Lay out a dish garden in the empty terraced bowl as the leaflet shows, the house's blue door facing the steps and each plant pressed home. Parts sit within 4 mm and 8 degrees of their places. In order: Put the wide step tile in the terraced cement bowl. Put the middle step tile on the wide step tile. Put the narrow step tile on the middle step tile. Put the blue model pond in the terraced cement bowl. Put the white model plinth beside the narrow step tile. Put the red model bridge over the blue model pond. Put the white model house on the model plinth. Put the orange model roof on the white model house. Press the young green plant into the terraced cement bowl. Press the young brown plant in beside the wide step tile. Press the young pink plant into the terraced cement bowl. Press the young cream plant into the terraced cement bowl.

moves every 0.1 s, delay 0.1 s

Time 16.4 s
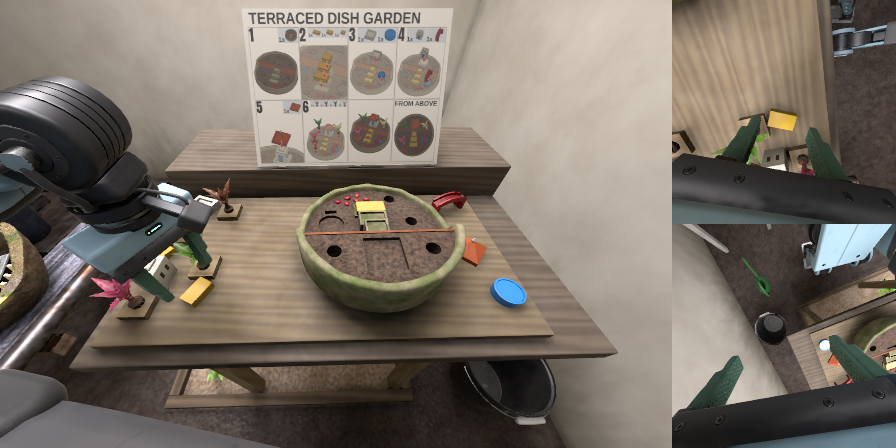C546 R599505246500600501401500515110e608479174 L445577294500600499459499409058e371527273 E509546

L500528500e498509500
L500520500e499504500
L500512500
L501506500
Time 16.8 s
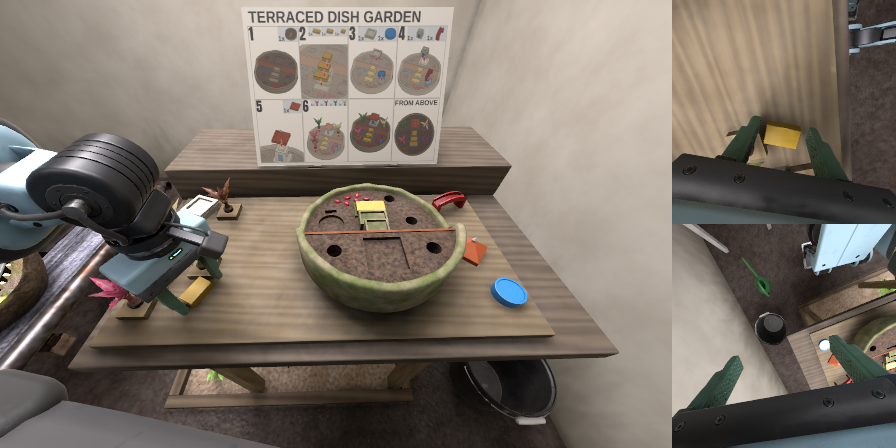C546 R599504246500600501401500515110e608479174 L445587294500600499459499409058e371531274 E509546

L500503500
hold
L500500500
L500500500500500500477
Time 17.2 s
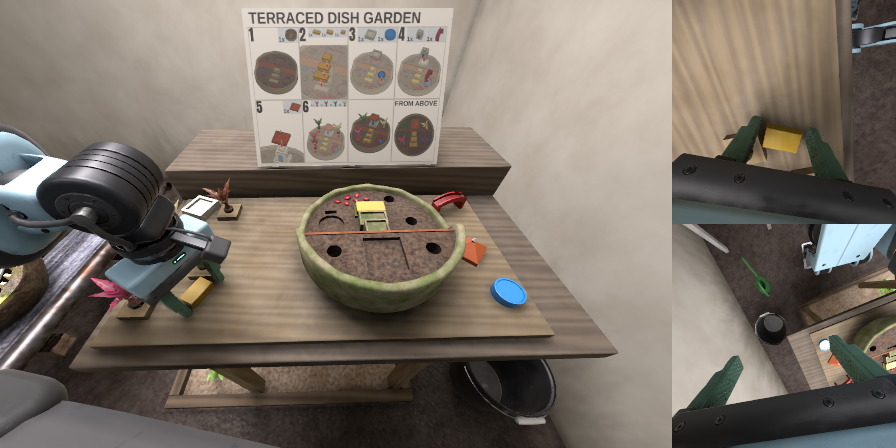C546 R599504246500600501401500515110e608479174 L445589294500600499459499409058e371532274 E509546

hold
L500500500
hold
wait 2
L500495500500500500490
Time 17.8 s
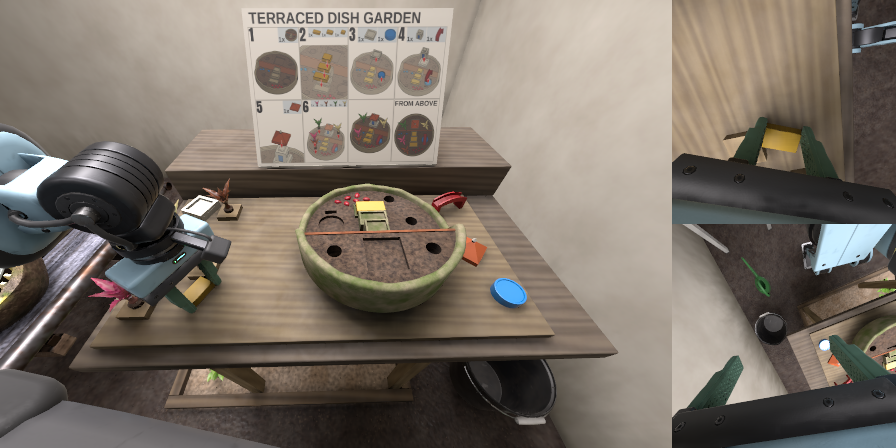C546 R599504246500600501401500515110e608479174 L445589294500600499459499409043e371532274 E509546

L501490500
L506487501
L512486503500499500500
L517484504500498500500
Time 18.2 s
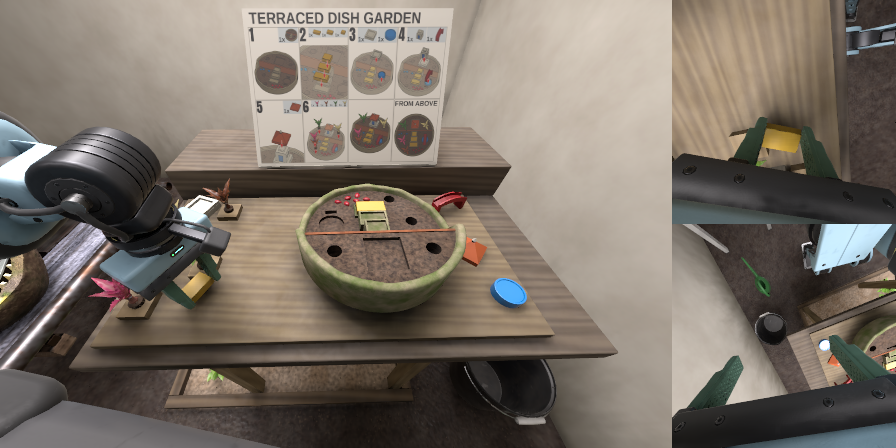C546 R599504246500600501401500515110e608479175 L446584294500600499459499409043e372530275 E509546

L519482504500496500500
L516479504500490500500
L512477505500485500500e511485507
L513478506500483500500e513483507
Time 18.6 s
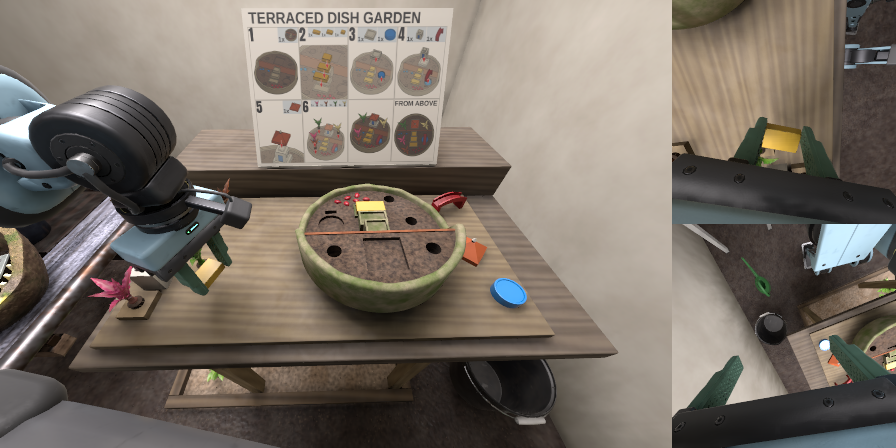C546 R599504246500600501401500515110e608479174 L454576296500600499470499405043e378525281 E509546

L516480508500482500500
L519483510500481500500
L520485510501482500500
L521486510501482500500
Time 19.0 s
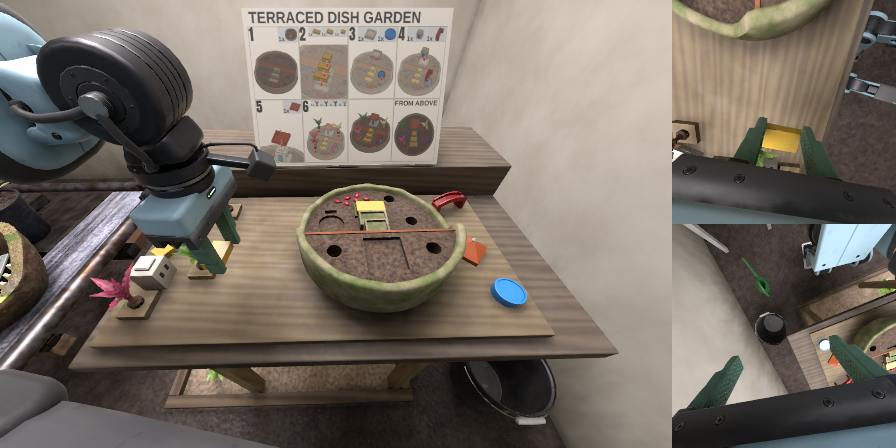C546 R599504246500600501401500515110e608479174 L461567300500600499497499400043e385519285 E509546

L522488511500482500500
L522489512500482500500
L523490512501482500500e522486508
L523491512501482500500e523486507
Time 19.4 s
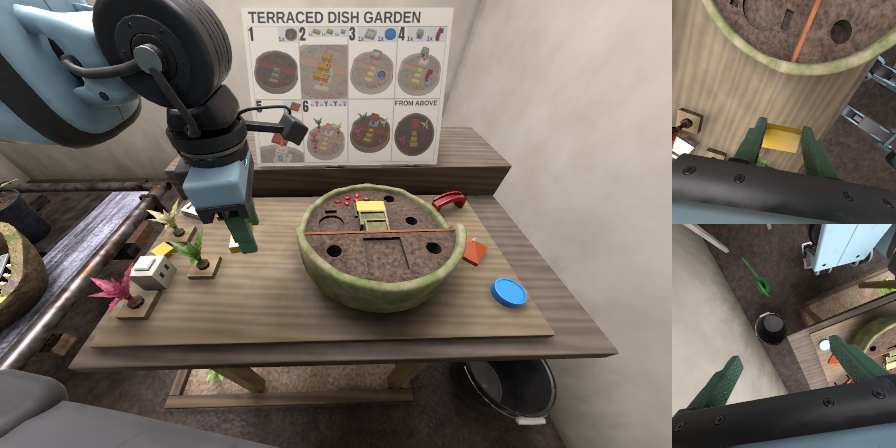C546 R599504246500600501401500515110e608479174 L470562305500600500525500403043e394514290 E509546

L523492511500482500500
L523493512500482500500
L524494512501482500500
L524495512501482500500
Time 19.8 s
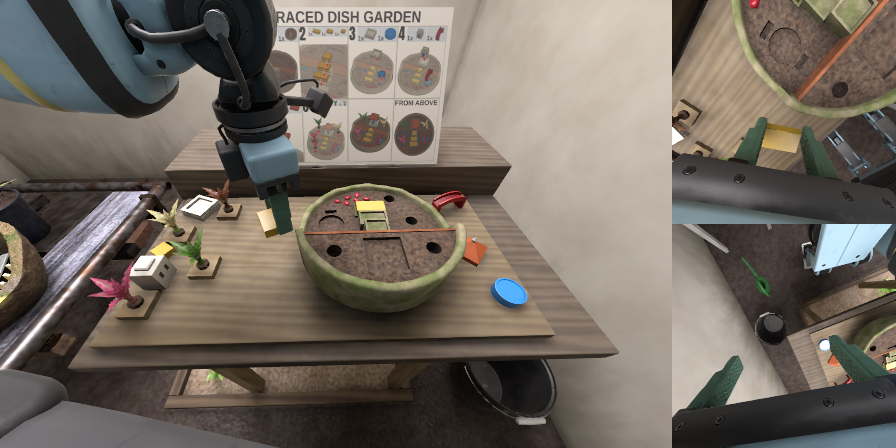C546 R599504246500600501401500515110e608479174 L480558310500600500550500414043e405509293 E509546

L524495512500482500500
L524496512500482499500
L524498512501482499500
L524499512501482500500
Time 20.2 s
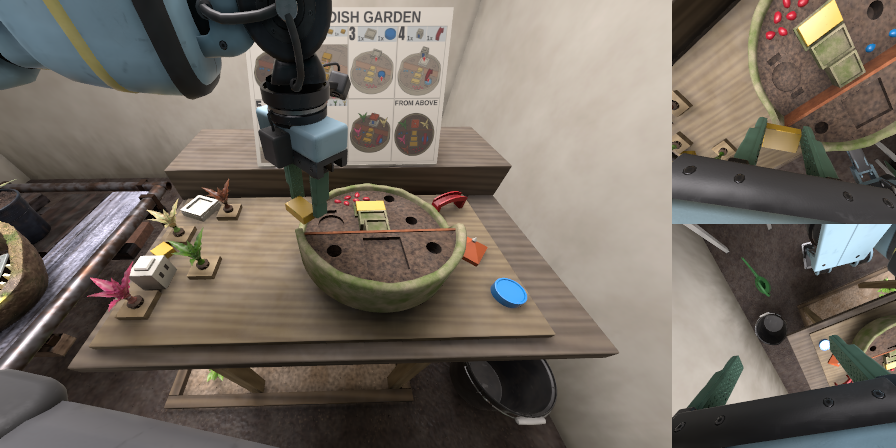C546 R599504246500600501401500515110e608479174 L491556316500600500572500431043e416506296 E509546

L525499512500481500500e528493502
L525500512500481500500
L524501513501482500500
L524503512501482500500
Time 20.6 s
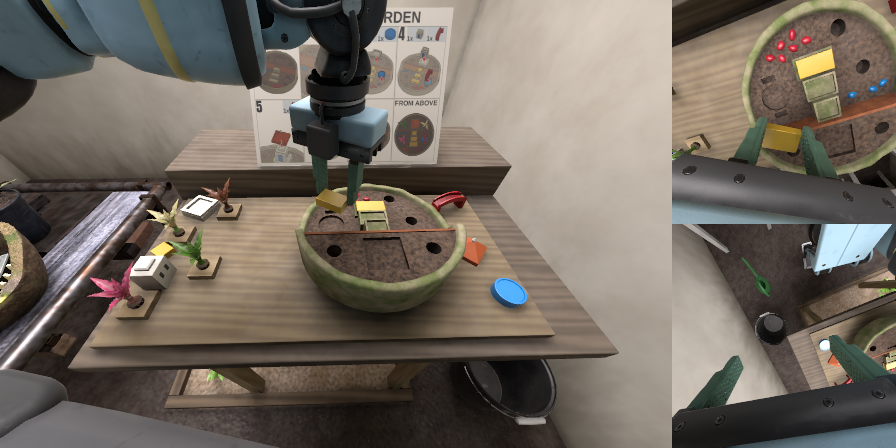C546 R599504246500600501401500515110e608479174 L502556321500600500589500454043e428504297 E509546

L524505512500482500500
L523508512500482499500
L522511511501482499500
L518515509501482500500
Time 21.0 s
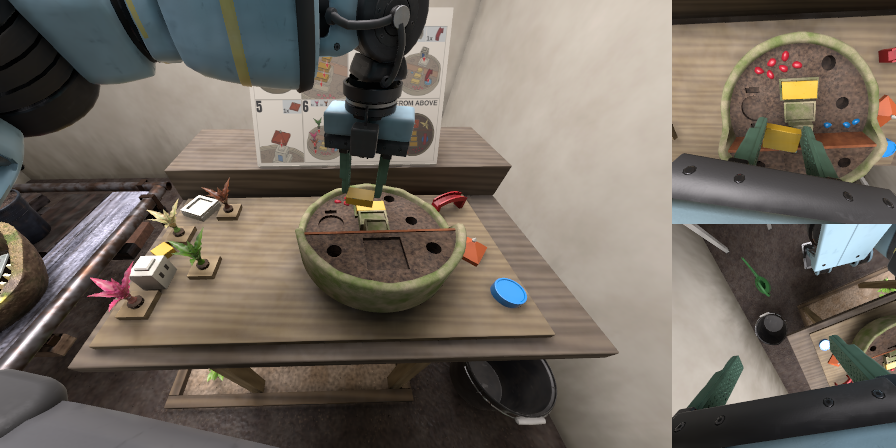C546 R599504246500600501401500515110e608479174 L512559327500600500598500480043e439505298 E509546

L514518507500483500500
L508516504500487500500
L503512502500492500500
L501506501
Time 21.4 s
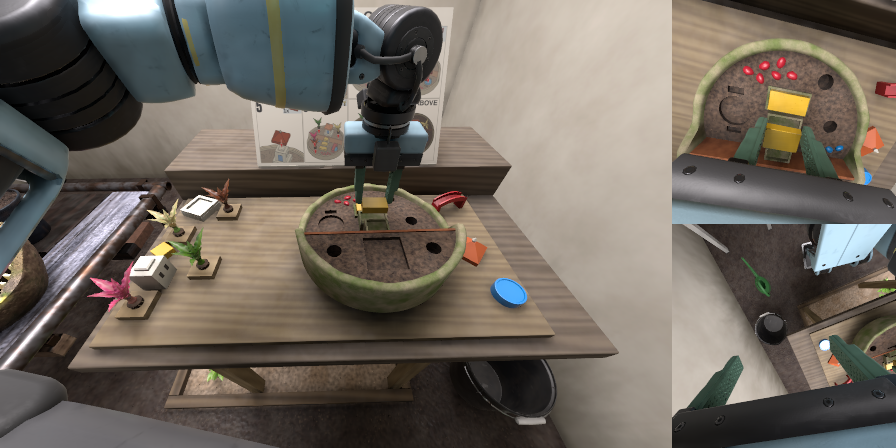C546 R599504246500600501401500515110e608479174 L517566330500600501600500503043e447509299 E509546

L500502500500499500500
hold
hold
L500504499
L501508499
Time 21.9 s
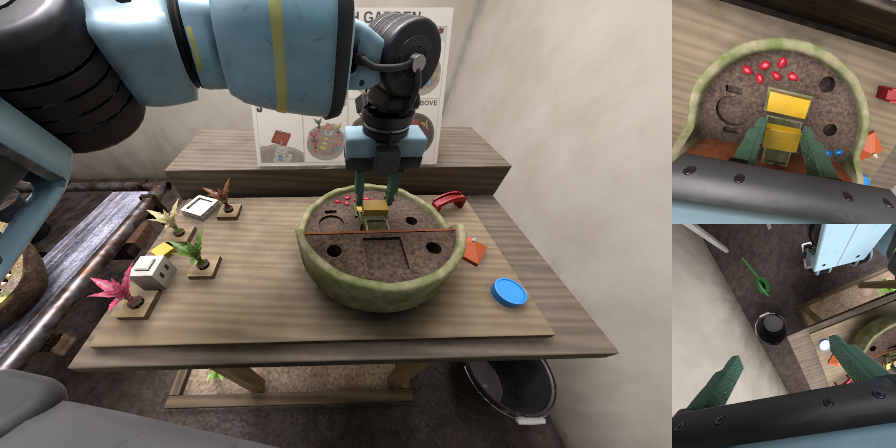C546 R599504246500600501401500515110e608479174 L517567330500600501600500504043e447509299 E509546

L500508499
L500506500
L500505500
L500506500
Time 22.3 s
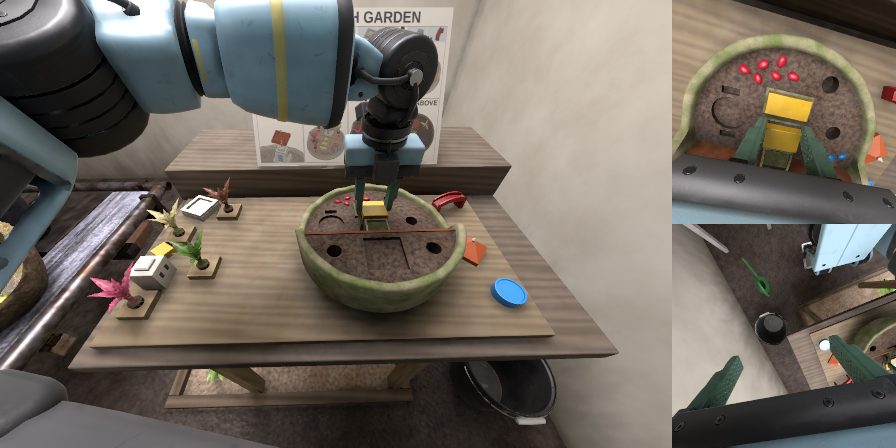C546 R599504246500600501401500515110e608479174 L517570330500600501600500504043e447510300 E509546

L500505500
L500503500
hold
L500502500
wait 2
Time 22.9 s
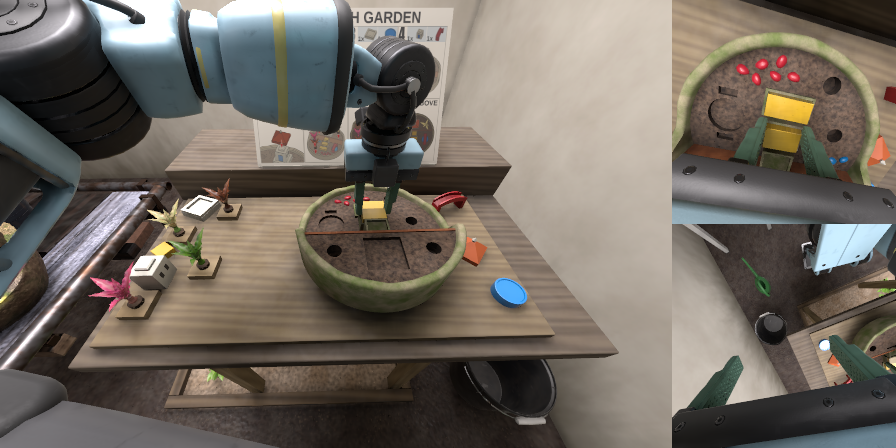C546 R599504246500600501401500515110e608479175 L517572330500600501600500504043e447511300 E509546

L500501500501500500510
L500500500501500500509
L500500500
L500499500
L499494500
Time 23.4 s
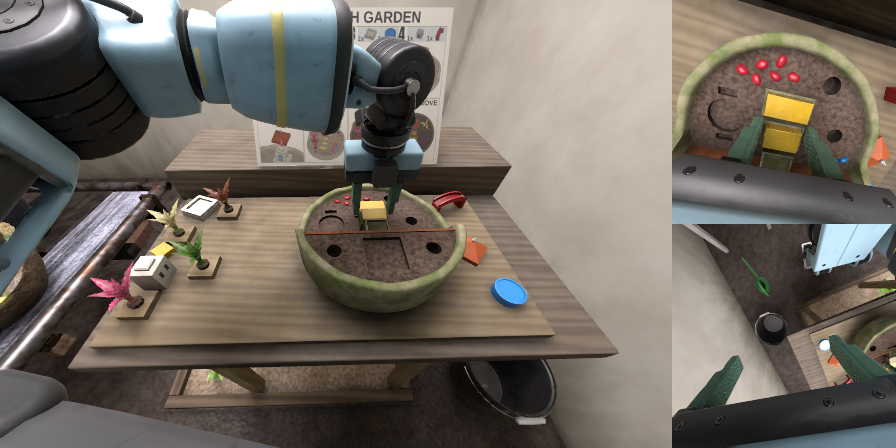C546 R599504246500600501401500515110e608479174 L517572329500600501600499504052e446511300 E509546

L497487499500501500500
L485483498500503500500
L472483497499505500500e473487497
L460485496499507500500
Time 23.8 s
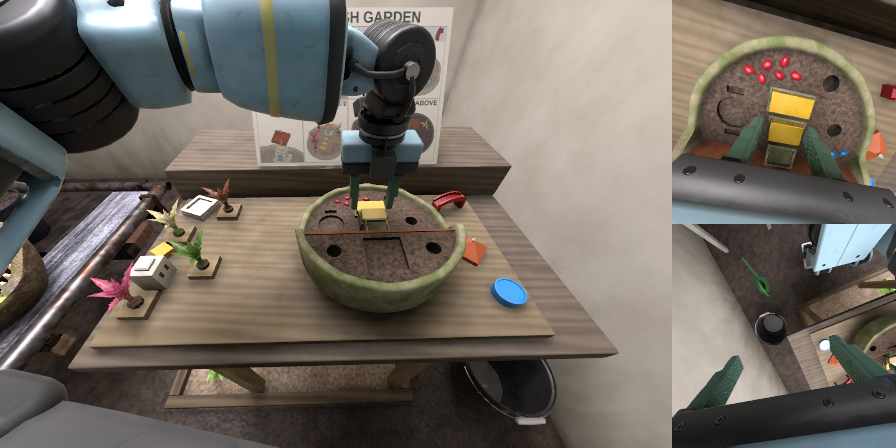C546 R599504246500600501401500515110e608479174 L514567329500600502600500502052e443509299 E509546

L453488495500508500500
L450491494500508501500
L449493494499508501494
L450495494499509500500e451508492
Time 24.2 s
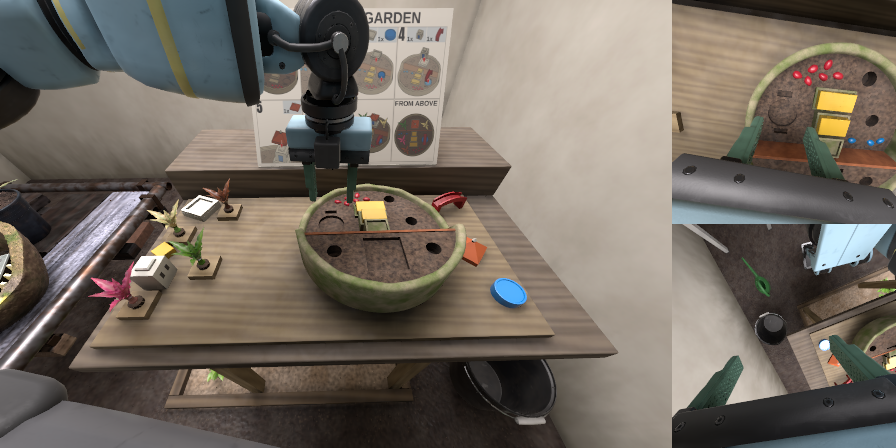C546 R599505246500600501401500515110e608479174 L495562326500600501600500491052e424505297 E509546

L450496494500509500500e450517492
L449498495500508501500e453517489
L449499495499508501500
L449499494499508500500
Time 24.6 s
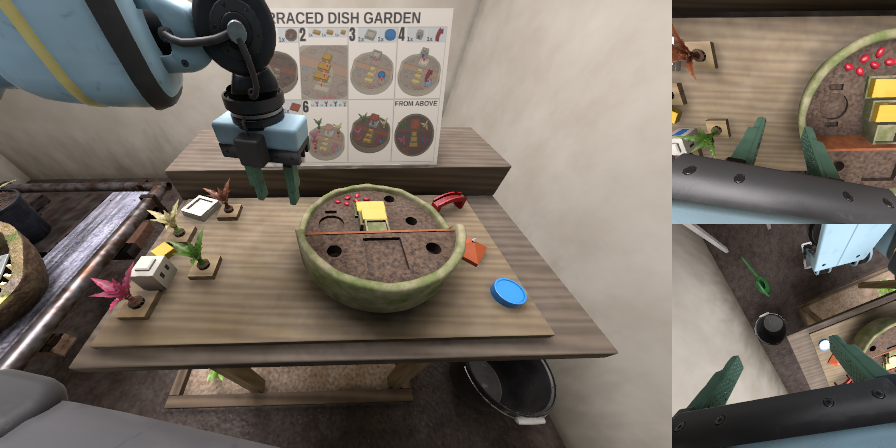C546 R599504246500600501401500515110e608479174 L473561324500600501598500478046e403510293 E509546

L449500494500508500500
L449501494500508501500
L450502494499508501500e465512475
L450504495499508500500e467513473
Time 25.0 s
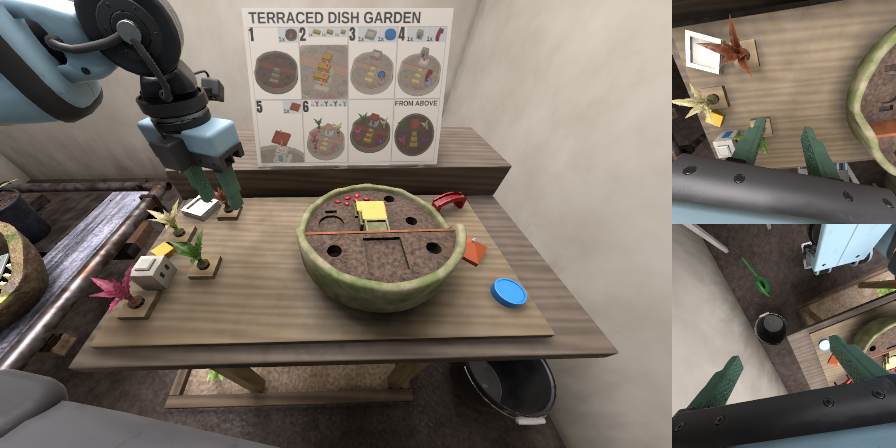C546 R599504246500600501401500515110e608479174 L451561321500600501594500466046e385516283 E509546

L450506495499508500500e468514471
L451507494500508501500
L455509494500508501500
L463511496500507501500
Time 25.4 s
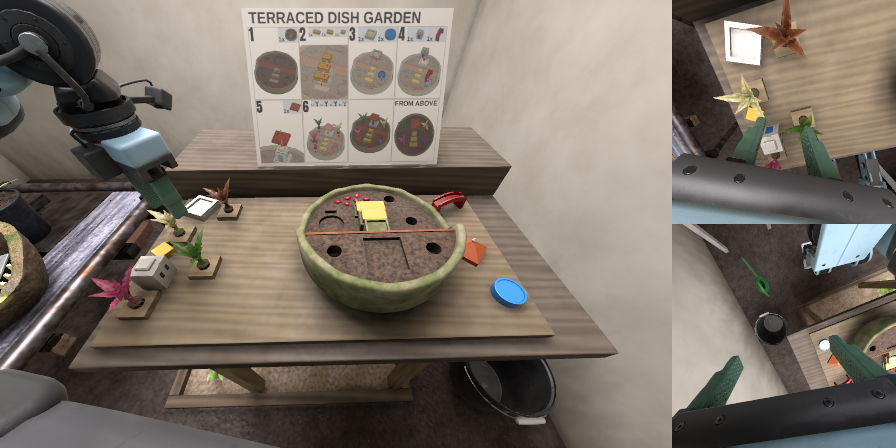C546 R599504246500600501401500515110e608479174 L429563318501600500589500454046e371522271 E509546

L472512497500505500500
L484511498499503500500
L493509499
L498505500500501501500
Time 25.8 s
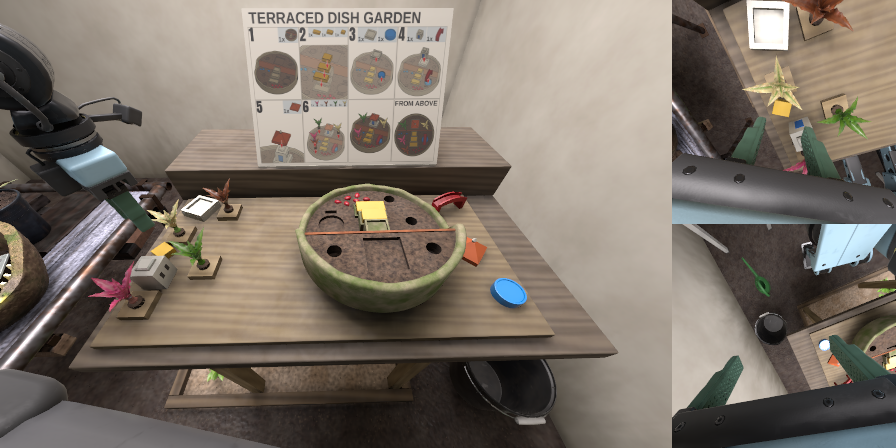C546 R599504246500600501401500515110e608479174 L417568316500600500585500447046e364528263 E509546

hold
L500500500
hold
L500501500
L500505500500499499500
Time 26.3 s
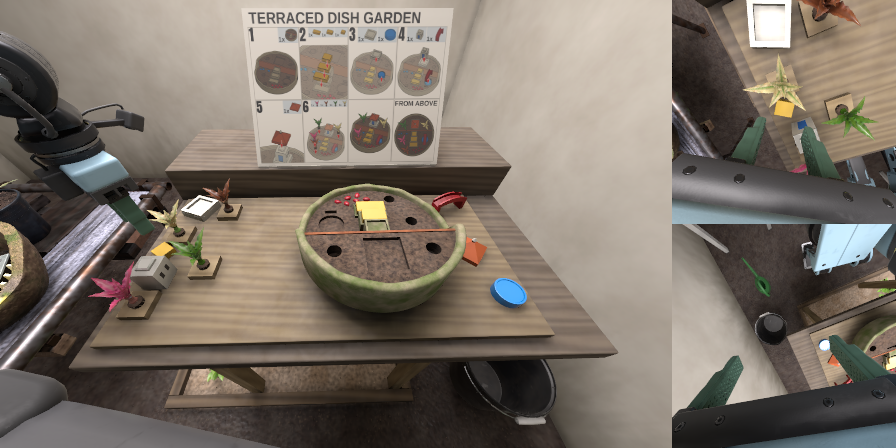C546 R599504246500600501401500515110e608479174 L416569316500600500585500447046e364529262 E509546

L500512500
L499523500500498500500
L499531500500498500500
L500532500
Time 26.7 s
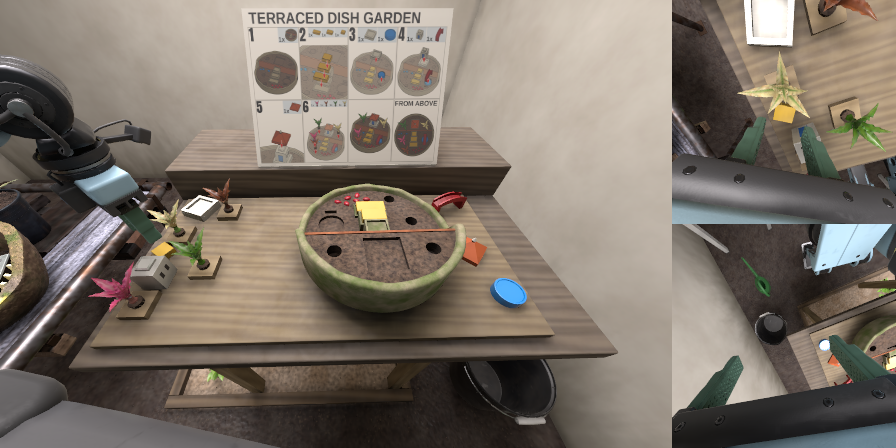C546 R599504246500600501401500515110e608479174 L416577316500600500586500449046e363531262 E509546

L500528500
L500520500
L500512500
L500506500
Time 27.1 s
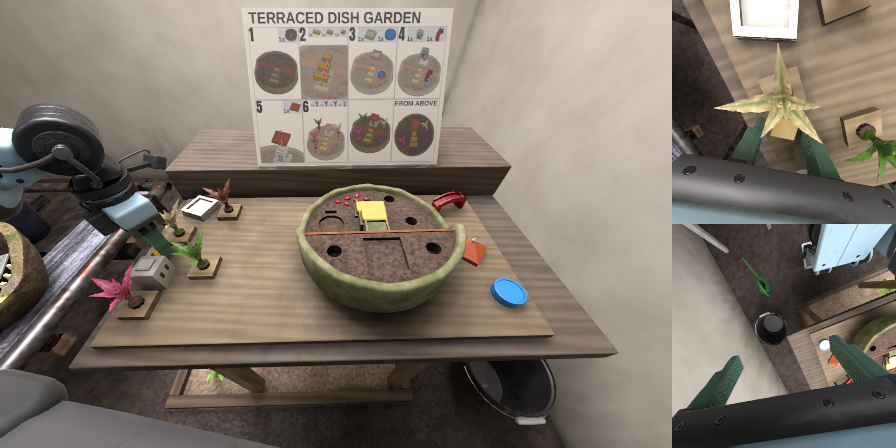C546 R599504246500600501401500515110e608479174 L416587316500600500586500449046e363534261 E509546

L500503500
Le501497499
hold
hold
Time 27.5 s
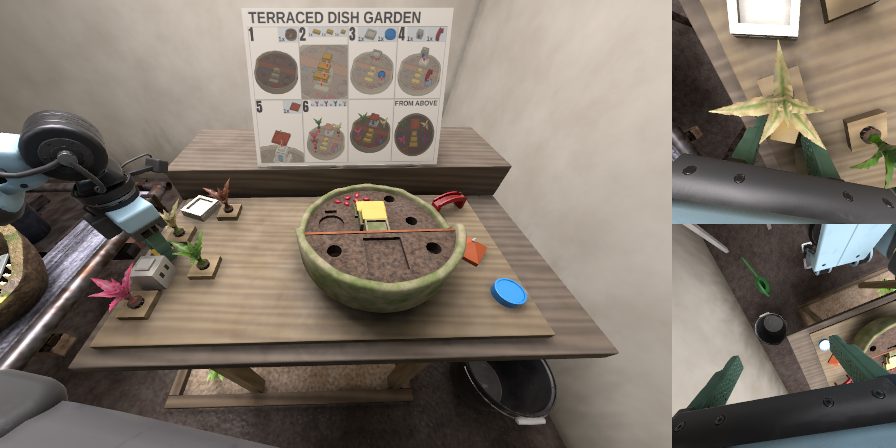C546 R599504246500600501401500515110e608479174 L416588316501600500586500449046e363534261 E509546

L500500500500500500477
hold
hold
hold
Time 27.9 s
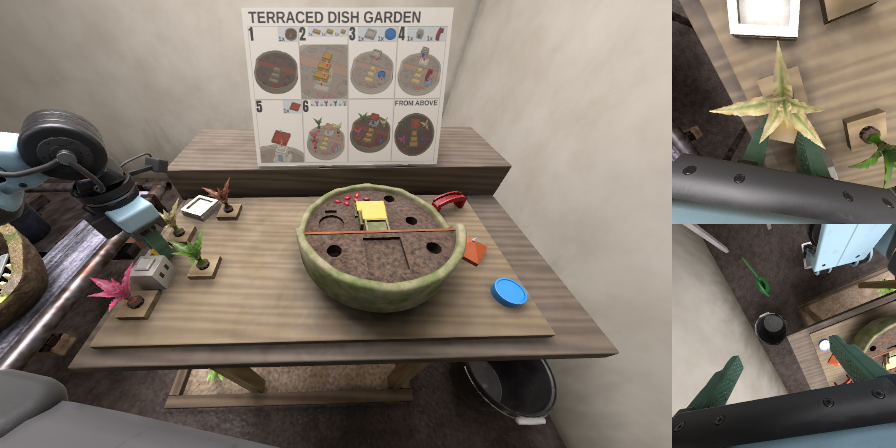C546 R599504246500600501401500515110e608479174 L416588316501600500586500449031e363534261 E509546

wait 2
L500493500
L500484500
L500470500
L502460500500499500500
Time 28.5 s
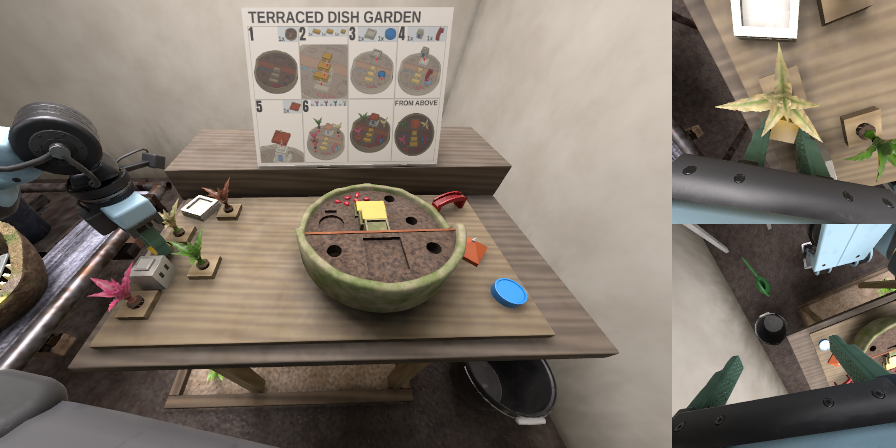C546 R599504246500600501401500515110e608479174 L416585316501600500586499449031e363533261 E509546

L509459500500497500500
L518463500500495501500e510483513
L531470501500494501500e516477519
L543476500500493500500
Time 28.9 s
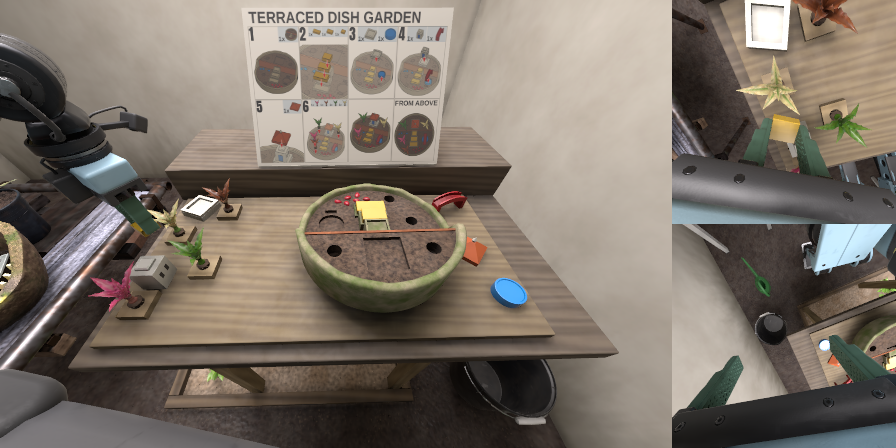C546 R599504246500600501401500515110e608479174 L420568316500600501588500452031e365528264 E509546

L549482500500492500500
L551486500500492500500
L553490500500492499500
L553492500500492499500e534481525
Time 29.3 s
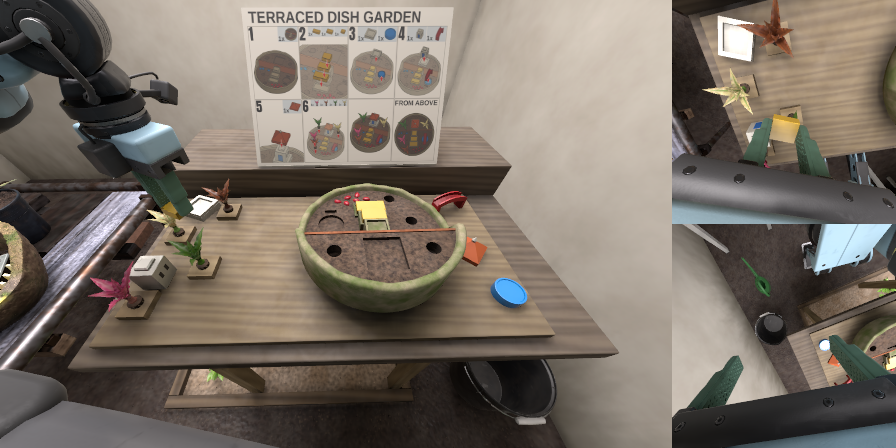C546 R599504246500600501401500515110e608479174 L443559316500600501593501464031e380516279 E509546

L553494500500492500500e538481524
L553496499500492500500e540483522
L553498499500492500500e543486521
L553498500500492499500e542488518
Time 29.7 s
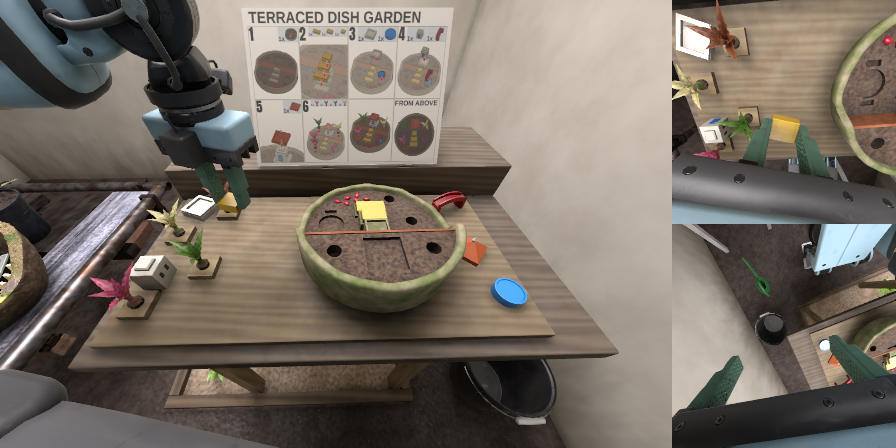C546 R599504246500600500401500515110e608479174 L466557317500600500597500476031e398509289 E509546

L553499500501492499500
L553501500501492500500
L553503499500492500500
L553505499500492499500
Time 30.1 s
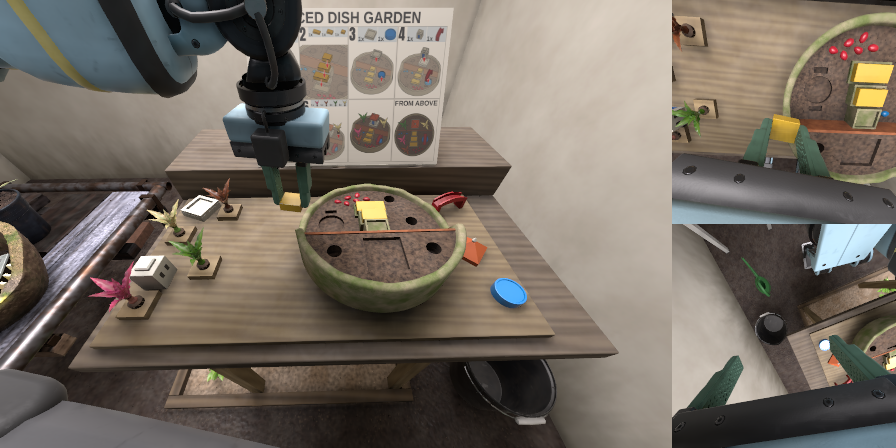C546 R599504246500600501401500515110e608479174 L486556317499600501599501487031e413506295 E509546

L551507500500492499500e547498506
L548509500500493500500e546499503
L540511500501494500500
L530513500501495500500
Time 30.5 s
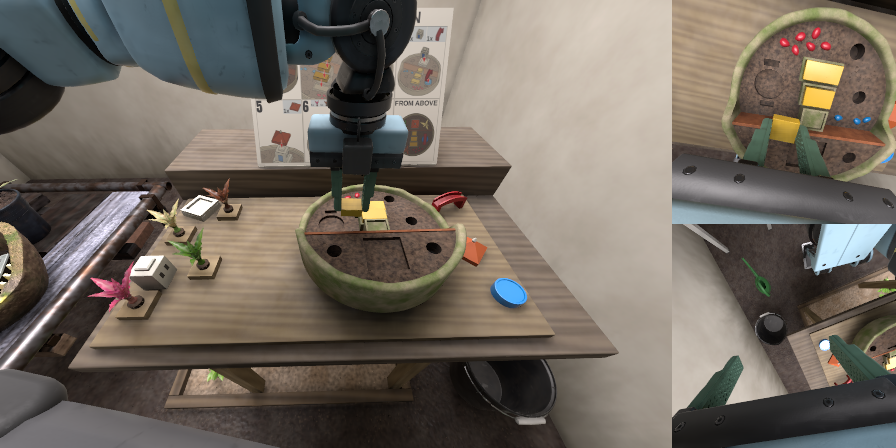C546 R599504246500600501401500515110e608479174 L508559317500600500600500499031e435505298 E509546

L518511500501497499500
L508509500500498499500
L502505500
L500502500
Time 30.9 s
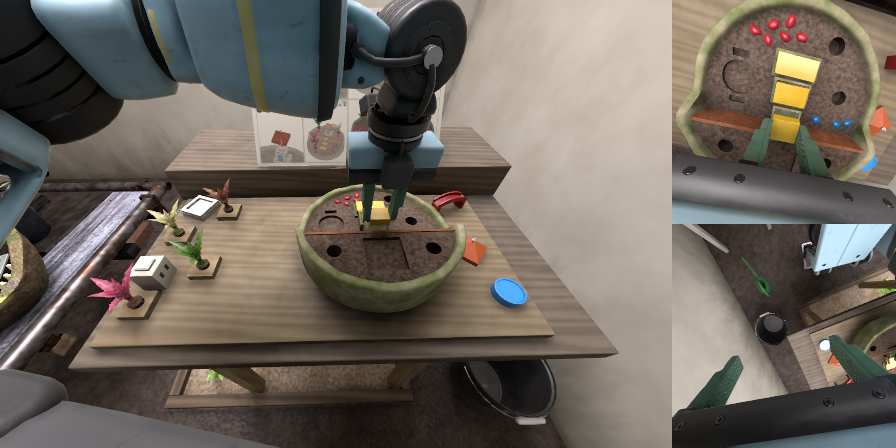C546 R599504246500600501401500515110e608479174 L518564317500600501600500504031e443507299 E509546

hold
hold
L500503500
L500505501501501500500
L500506501
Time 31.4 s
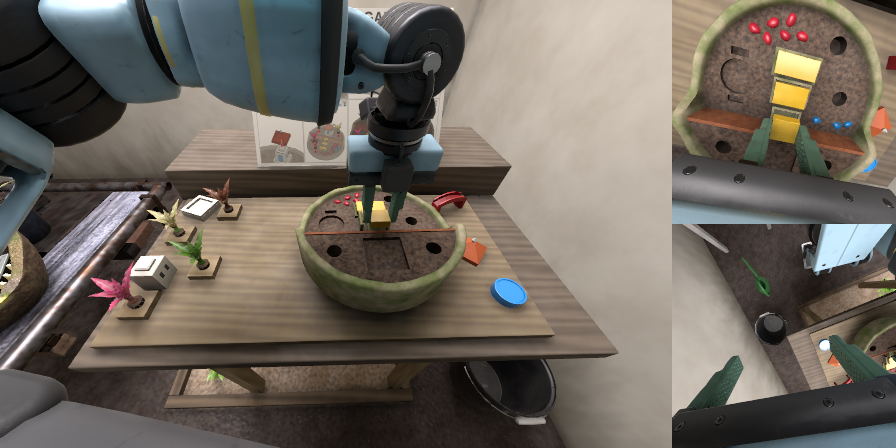C546 R599504246500600501401500515110e608479174 L518566317500600501600500504031e443508299 E509546

L500505500
L500505500
L500506500
L500505500
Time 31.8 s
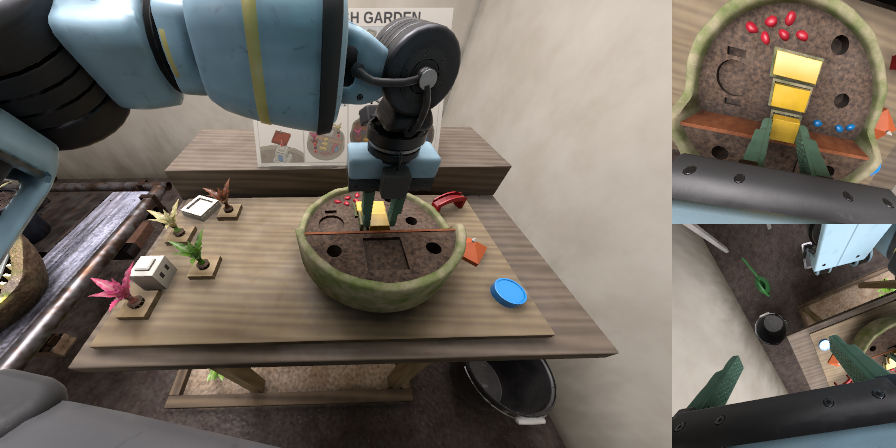C546 R599504246500600501401500515110e608479174 L518568317500600502600500504031e443509299 E509546

L500504500
hold
hold
hold
L500501500500500500510
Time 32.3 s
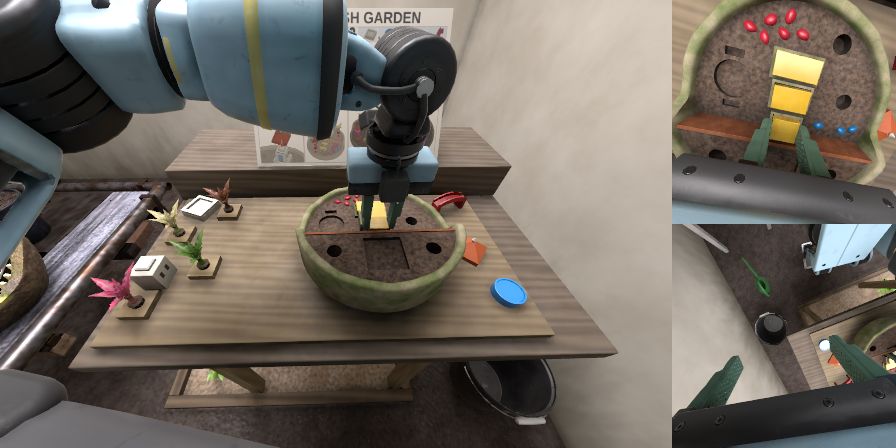C546 R599504246500600501401500515110e608479174 L518569317500600501600500504031e443509300 E509546

L500501500500500500509
hold
L500499500
L499493500
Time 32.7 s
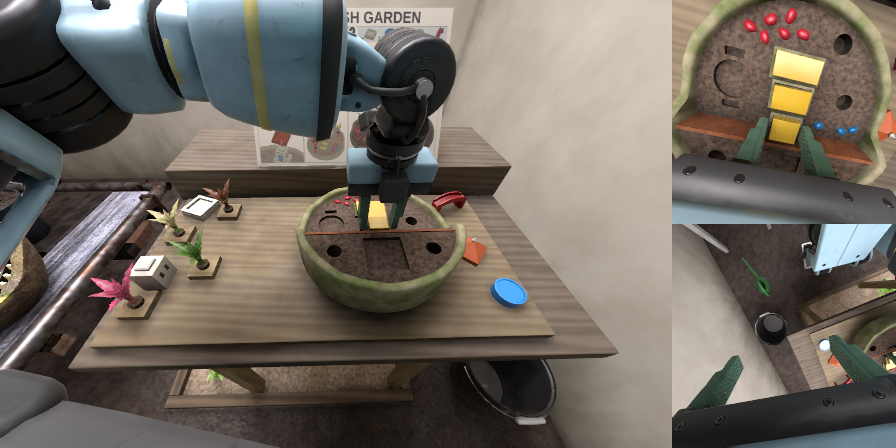C546 R599504246500600501401500515110e608479174 L518569317500600501600500504040e443509300 E509546

L496487501
L486484504500502500500
L473484508500504501500
L462486512500505500500
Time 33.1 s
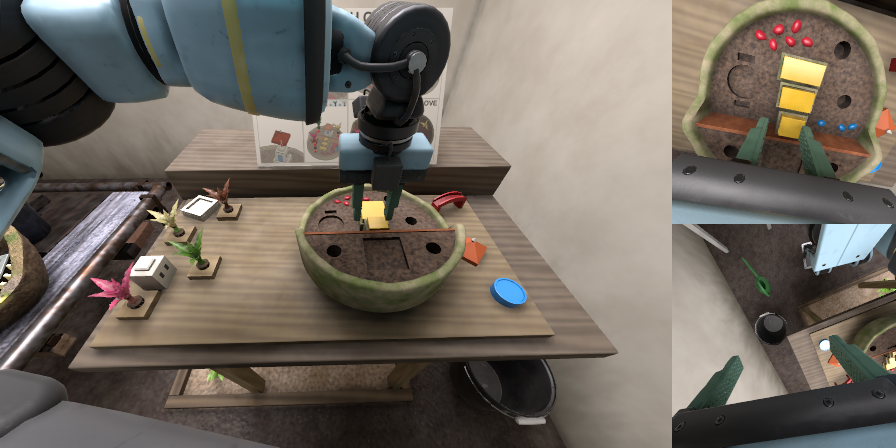C546 R599504246500600501401500515110e608479174 L513564318500600502600500502040e440508299 E509546

L455489514499505500500
L452493515499505500500
L452495515500505501527e460501494
L452497515500505501500e462501492
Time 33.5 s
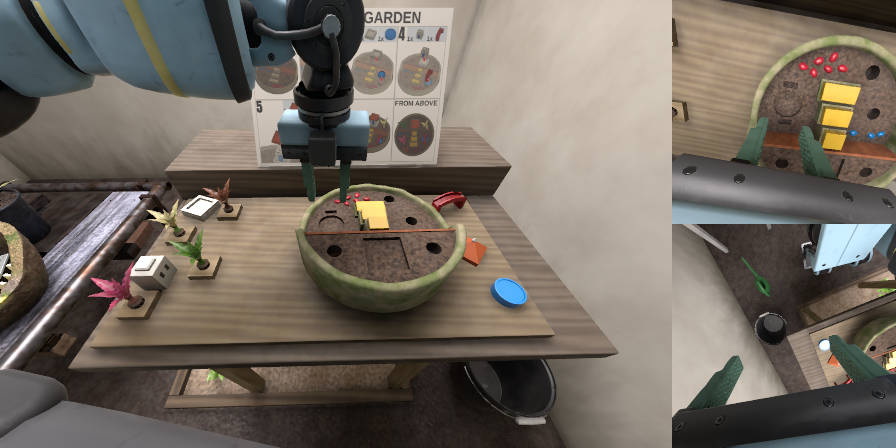C546 R599504246500600501401500515110e608479174 L494560324500600501600500494040e424508298 E509546

L451498515500505500500e462504491
L451499516500505500500
L452500516500506500500
L452501515499506501500
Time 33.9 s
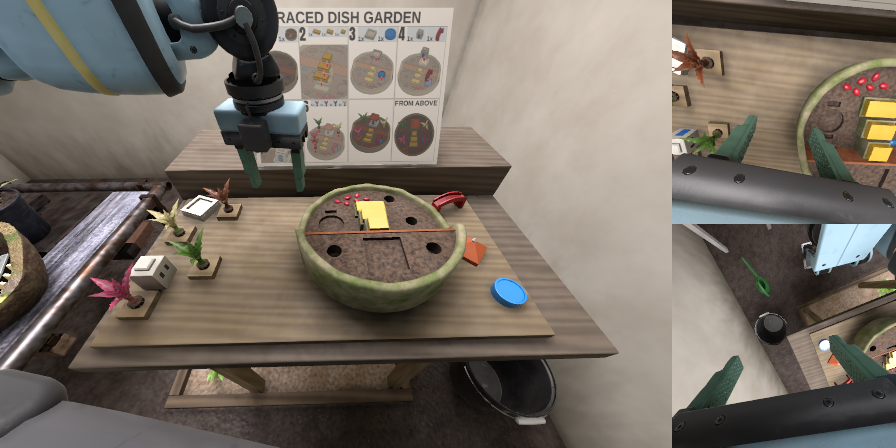C546 R599504246500600501401500515110e608479174 L470559332501600501599500485067e404510293 E509546

L452502515499505501500
L451503516500505500500
L451504515500505500500e474508487
L452506515500505501500e477507487
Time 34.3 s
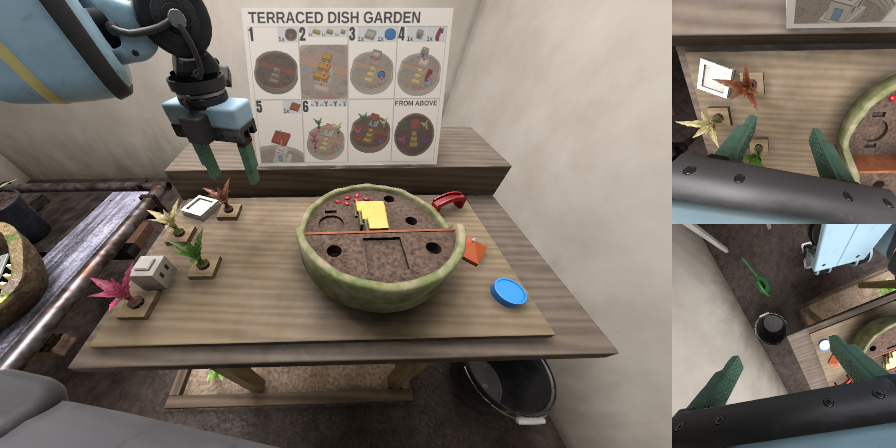C546 R599504246500600501401500515110e608479174 L451560337501600500597499478067e394514289 E509546

L453507515500505501500e479510488
L454509515500505500500e481511489
L457511513500505500500e484509490
L465512511500504500500
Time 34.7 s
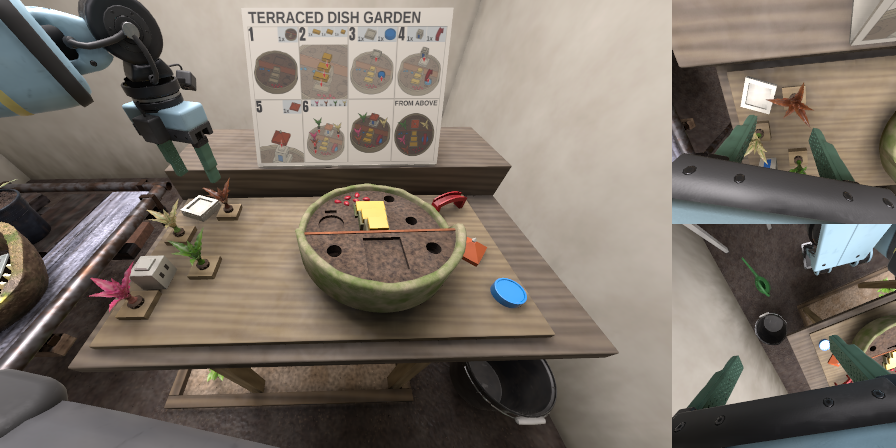C546 R599504246500600501401500515110e608479174 L431563343500600500595500470067e385518284 E509546

L474513508500503500500
L485512505500502501500
L493509502500501501500
L498505501500501500500
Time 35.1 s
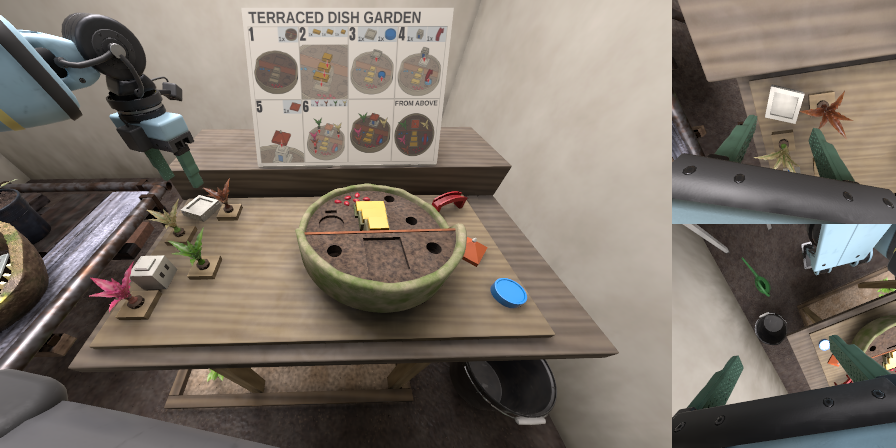C546 R599504246500600501401500515110e608479174 L421569346500600500594500466067e381522282 E509546

L500501500
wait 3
R501500500
R504502499501501501500
R507504498501502502500
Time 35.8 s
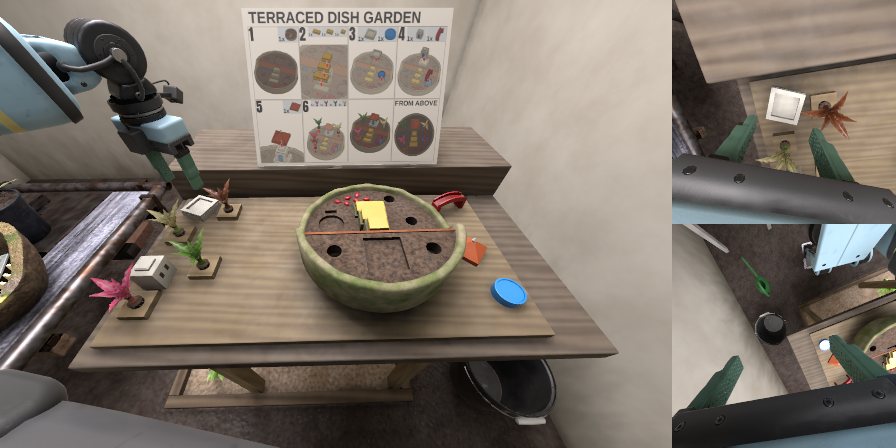C546 R599504246500600501401500515110e608479174 L421569346500600500594500466067e381522282 E509546

R511505496502503503500
R515508496502504504500
R518511496503505505500e518520494
R519514496503505506500e521524494
